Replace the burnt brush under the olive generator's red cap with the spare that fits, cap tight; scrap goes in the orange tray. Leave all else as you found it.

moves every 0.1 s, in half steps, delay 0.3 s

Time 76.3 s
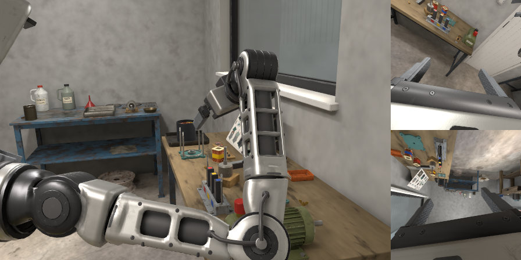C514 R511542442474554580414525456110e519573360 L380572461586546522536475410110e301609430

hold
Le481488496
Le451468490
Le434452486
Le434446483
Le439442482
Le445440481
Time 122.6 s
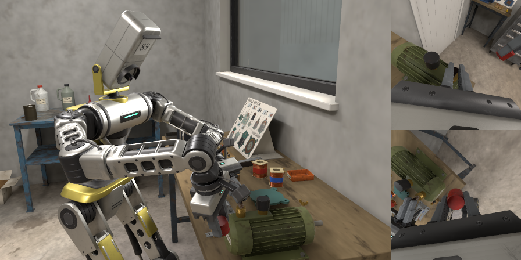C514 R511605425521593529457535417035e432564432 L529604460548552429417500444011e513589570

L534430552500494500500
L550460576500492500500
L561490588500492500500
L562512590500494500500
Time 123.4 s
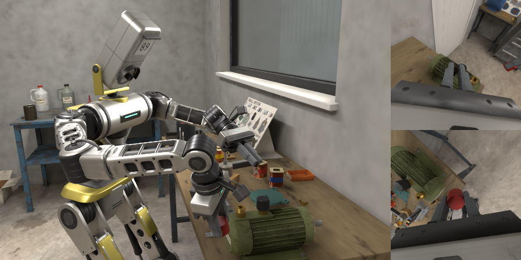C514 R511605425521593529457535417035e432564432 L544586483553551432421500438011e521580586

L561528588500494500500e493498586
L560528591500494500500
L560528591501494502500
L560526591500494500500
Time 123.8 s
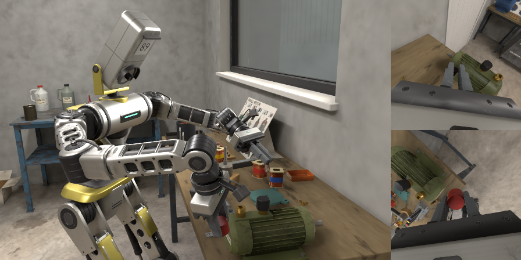C514 R511605425521593529457535417035e432564432 L557592503556551435424500435011e522583606

L562528590500494500500
L562528590500492500500
L562526590500492500500
L559528589500494500500e479482553
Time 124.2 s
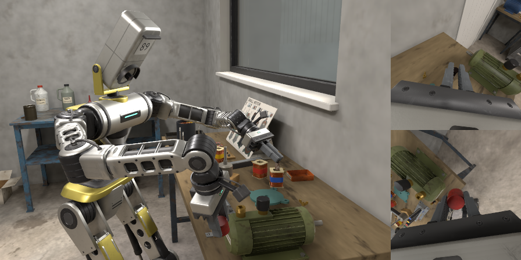C514 R511605425521593529457535417035e432564432 L570598522559551437427500432011e518583623

L560528591500494500500
L560528591502494499500
L560528591502494499500
L560526591500494500500
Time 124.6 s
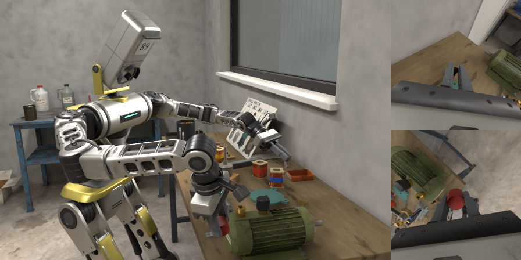C514 R511605425521593529457535417035e432564432 L583604542561551440430499428011e513580635

L560526591500494500500
L560528591500494500500
L560528591500494500500
L560528591500494500500
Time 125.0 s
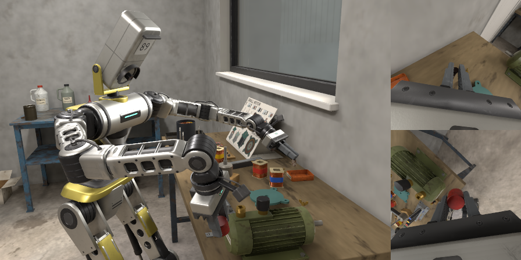C514 R511605425521593529457535417035e432564432 L596610561564551443434500425011e510578642

L560528591500494500500
L560530587502494499500
L552538575502494499500
L540546559
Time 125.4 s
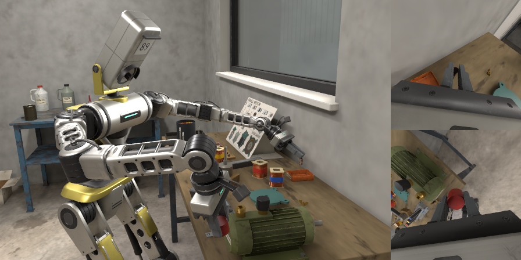C514 R511605425521593529457535417035e432564432 L609616581566552446437499422011e509578644

L520548532
L505542511
L501524502
L500508500500498500500
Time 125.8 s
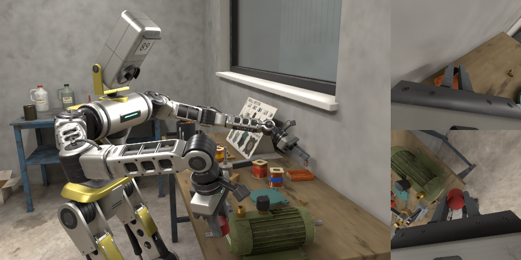C514 R511605425521593529457535417035e432564432 L619625596568552448440499420011e511584637

hold
hold
L501508502
L501520502
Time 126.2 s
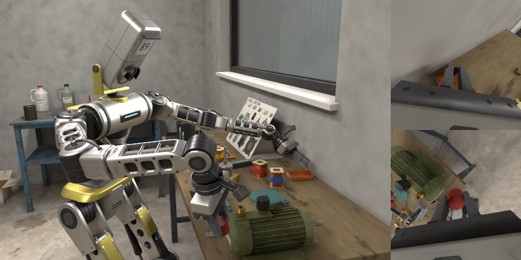C514 R511605425521593529457535417035e432564432 L619629596569552449440500420011e512587634

L500530500
L497532499
L498526501
L500516500
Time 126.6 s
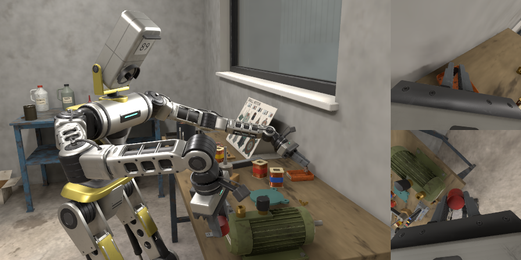C514 R511605425521593529457535417035e432564432 L620632596569552449440500420011e512588633

L500508500
hold
L500500500
hold
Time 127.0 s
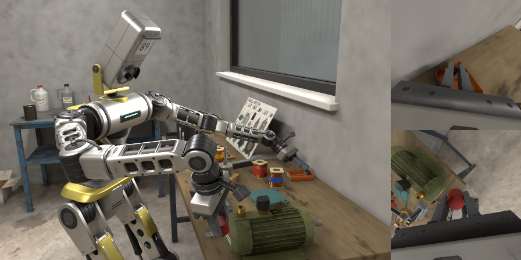C514 R511605425521593529457535417035e432564432 L619636596569552449440500420011e512590631

L500500500500502500522
L500500500
L502500499500500500500
hold
L498498501
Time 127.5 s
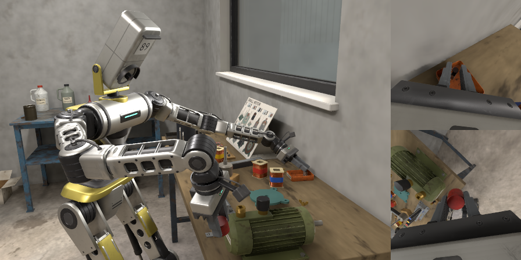C514 R511605425521593529457535417035e432564432 L619637596568552448440500420033e512590630

L495484504
L490466507
L483438511
L475416508
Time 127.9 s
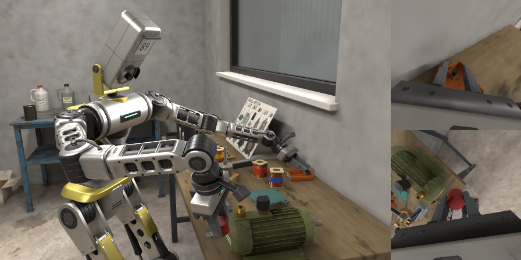C514 R511605425521593529457535417035e432564432 L619636596568552448440500420033e512590630

L473402495501498502500
L470400479
L456416459501496502500
L441438442500496504500
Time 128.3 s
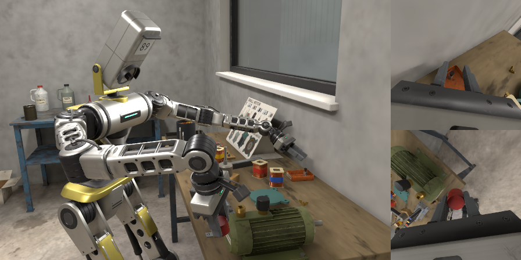C514 R511605425521593529457535417035e432564432 L615622598569552449440500420033e509584641

L432462429500496504500
L427482422
L423494420501496502500
L421498420502496504500
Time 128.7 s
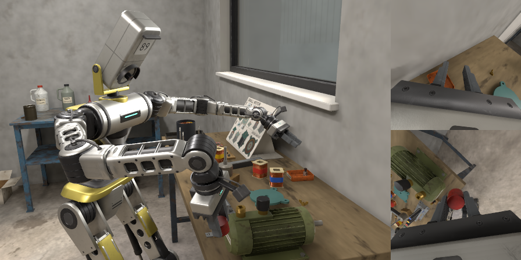C514 R511605425521593529457535417035e432564432 L605605588569554451442500418033e505572650

L424498421500496504500
L424500421500496504500
L423498420501496502500e521512474
L421498420501496502500
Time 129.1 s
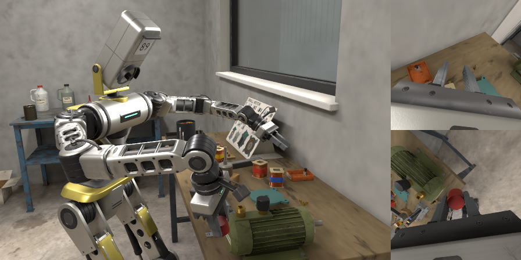C514 R511605425521593529457535417035e432564432 L588604572569556454445500417033e503571652

L424498421501496502500
L424500421502496504500
L424500421502496504500
L422498422502496504500
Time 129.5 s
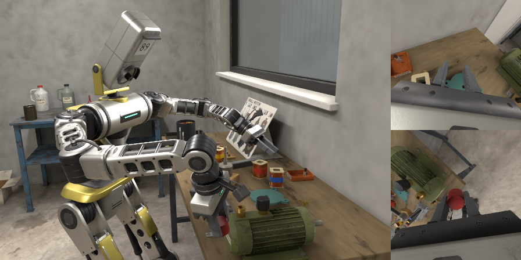C514 R511605425521593529457535417035e432564432 L571603555570557457447500415033e507575647

L422500422502496504500e534526414
L423500420502496504500e531524405
L423498420502496504500e527522396
L422500422502496504500
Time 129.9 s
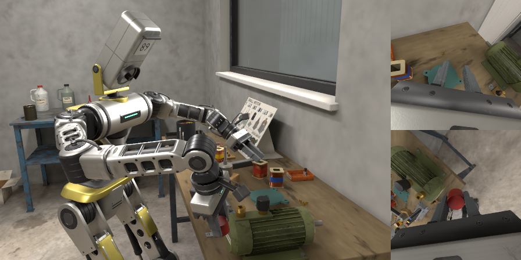C514 R511605425521593529457535417035e432564432 L555603538570559459450500413033e514582634

L422500422e515506388
L422498422501496502500e516476386
L422500422502496504500e512454383
L424504421502496504500e503444383
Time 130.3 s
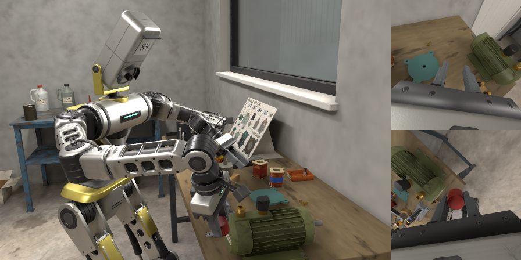C514 R511605425521593529457535417035e432564432 L538603521570561462453499412033e520587611

L425516423502496504500e492446388
L429532428e481454396
L443560443e475468417
L460584459501500502500e476478436
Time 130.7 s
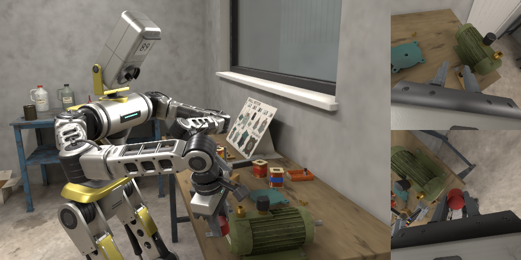C514 R511605425521593529457535417035e432564432 L521604504570562465455500411033e522579586

L478590473e480486454
L493584481e485494469
L504564489e489506483
L508544494
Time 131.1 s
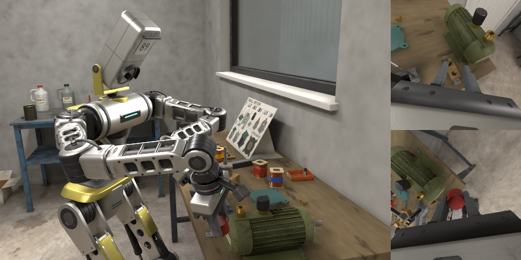C514 R511605425521593529457535417035e432564432 L510618492570563466457500410033e517571568

L505522497
L504506498500500500500
hold
hold
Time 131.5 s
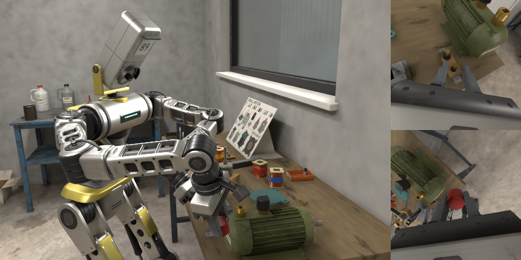C514 R511605425521593529457535417035e432564432 L511630490570563466456500410033e514572563

L504506498500500500492
L510514497
L517520494
L520522490
L516520492
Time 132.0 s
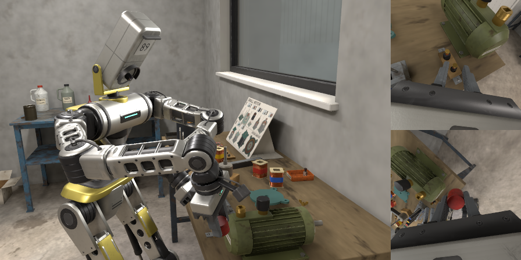C514 R511605425521593529457535417035e432564432 L512631490570563466456500410025e514573563

L511516495501500502500
L507508496
hold
hold
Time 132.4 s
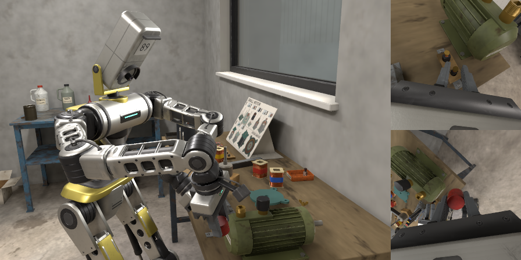C514 R511605425521593529457535417035e432564432 L515635488570563466456500410025e514575563

L500500500500500500474
hold
hold
hold
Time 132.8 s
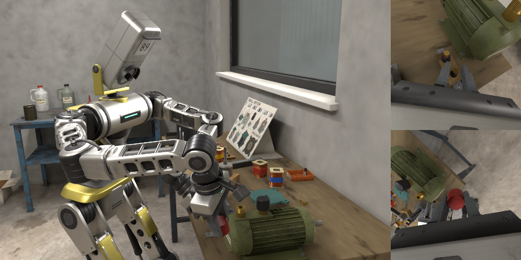C514 R511605425521593529457535417035e432564432 L516636488569564467457500410025e514575563

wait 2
L500486500
L500468500
L500446500
L501428497
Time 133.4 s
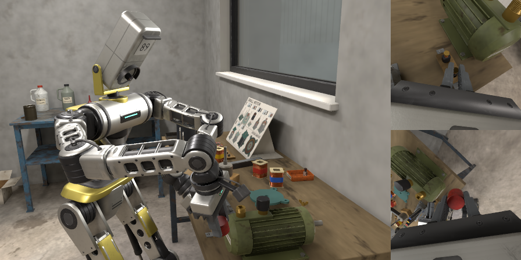C514 R511605425521593529457535417035e432564432 L516636488569564467457500410011e514575563

L504412494
L507400488e507438501
L512398474
L518402460
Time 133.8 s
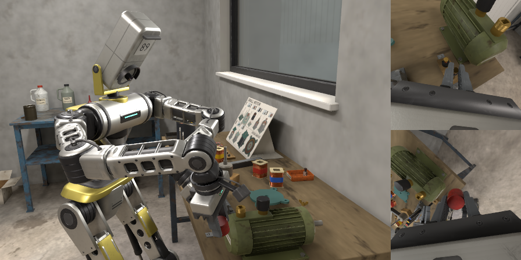C514 R511605425521593529457535417035e432564432 L516626488569564467456500410011e515570564

L527412447499500498500
L534424432
L540436423
L539452421
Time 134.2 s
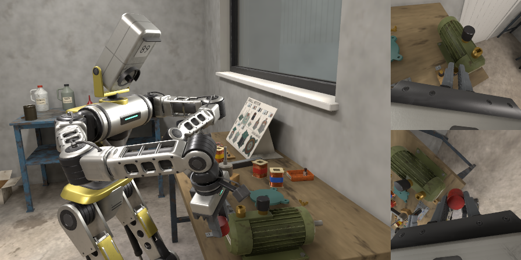C514 R511605425521593529457535417035e432565432 L519604482569564467457500410011e515558563

L531496436499502498500
L521540456
L512554479
L504544494
